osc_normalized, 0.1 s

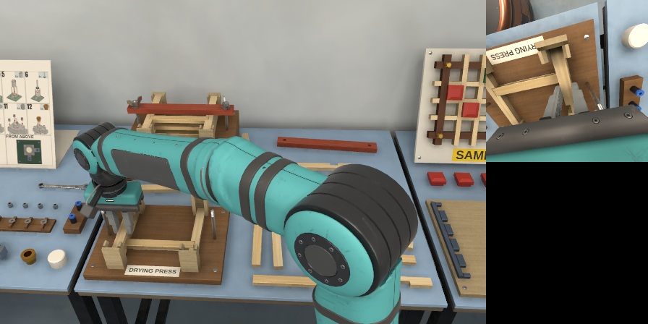R 514 446 61, 0 0 -100, 14 99 0, 19. Camera -200 213 802, 78 -5 -63, -8 -100 -2

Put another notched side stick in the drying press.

[0.004, -0.003, -0.013, 0.000, 0.000, 0.000, 0.80]
